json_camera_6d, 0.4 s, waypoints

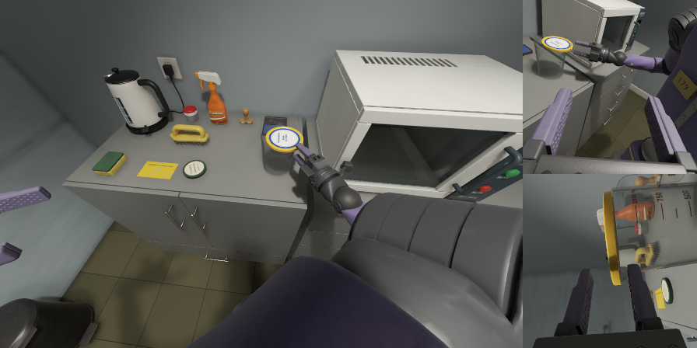R 108 -60 496, -48 -69 55, -1 63 78, 32. L -251 49 178, 89 -30 34, 45 59 -67, 68. Camera 1358, 0 -63 -77
{"right": {"position": [0.108, -0.060, 0.496], "rotation": [0.878, -0.368, 0.306, -0.010, 0.626, 0.780], "gripper": 0.032}, "left": {"position": [-0.251, 0.049, 0.178], "rotation": [-0.003, -0.753, -0.659, 0.454, 0.586, -0.672], "gripper": 0.068}}

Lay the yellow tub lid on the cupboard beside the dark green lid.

{"right": {"position": [0.098, -0.076, 0.510], "rotation": [0.880, -0.370, 0.299, -0.001, 0.626, 0.780], "gripper": 0.032}, "left": {"position": [-0.250, 0.049, 0.178], "rotation": [-0.003, -0.752, -0.659, 0.454, 0.586, -0.671], "gripper": 0.068}}
